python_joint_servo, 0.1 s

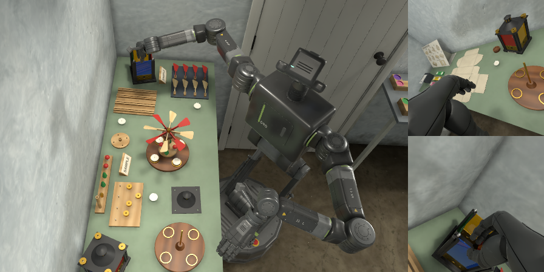R joints 97 115 -108 87 45 -74 94, 129 -807 176, 3 -10 -99, -34 -94 8, 14, tips 15 32 125, 21 62 125, 4 61 125, -12 62 121, -27 64 109. L joints 86 53 -78 116 59 -81 62, 483 203 287, 0 0 -100, -100 0 0, 96, tips 15 12 123, 21 -106 124, 4 -106 125, -13 -107 122, -28 -104 102. Torso joints 363. Base. Camera 939 374 1521, -45 -37 -81, -74 67 10
right.servo_j([1.701, 2.006, -1.882, 1.510, 0.778, -1.283, 1.647])
right.gripper.move(0.014)
right.move_thumb(0.015, 0.032, 0.125)
right.move_index(0.021, 0.062, 0.125)
right.move_middle(0.004, 0.061, 0.125)
right.move_ring(-0.012, 0.062, 0.121)
right.move_little(-0.027, 0.064, 0.109)
left.servo_j([1.503, 0.931, -1.357, 2.017, 1.032, -1.419, 1.082])
left.gripper.move(0.096)
left.move_thumb(0.015, 0.012, 0.123)
left.move_index(0.021, -0.106, 0.124)
left.move_middle(0.004, -0.106, 0.125)
left.move_ring(-0.013, -0.107, 0.122)
left.move_little(-0.028, -0.104, 0.102)
torso.move(0.363)
base.move(0.000, 0.000, 0.000)

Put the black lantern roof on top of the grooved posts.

right.servo_j([1.701, 2.006, -1.883, 1.510, 0.778, -1.282, 1.648])
right.gripper.move(0.020)
right.move_thumb(0.014, 0.027, 0.126)
right.move_index(0.021, 0.068, 0.127)
right.move_middle(0.004, 0.064, 0.126)
right.move_ring(-0.012, 0.061, 0.121)
right.move_little(-0.027, 0.063, 0.109)
